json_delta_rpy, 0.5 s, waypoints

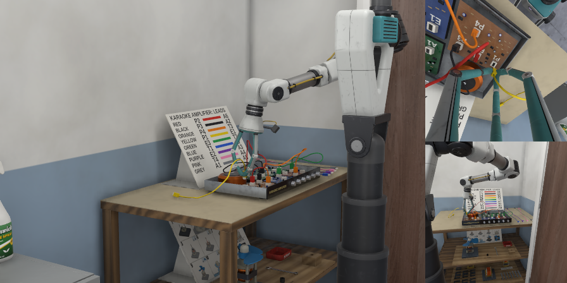R 495 -169 919, 11 13 -98, -3 99 13, 3, tips 0 -15 198, 4 2 198, -3 2 199. Base. Camera -606 1649 1345, 55 -82 -15, -83 -56 0

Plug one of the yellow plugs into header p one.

{"arm": {"position": {"x": -1.7, "y": -0.9, "z": -15.6}, "rotation": {"roll": 0.3, "pitch": 0.8, "yaw": -2.4}, "grip": 0.17, "thumb": {"thumb_x": 0.0, "thumb_y": 20.7, "thumb_z": -7.5}, "index": {"index_x": -27.8, "index_y": -15.8, "index_z": -14.9}, "middle": {"middle_x": 28.5, "middle_y": -16.8, "middle_z": -15.9}}}
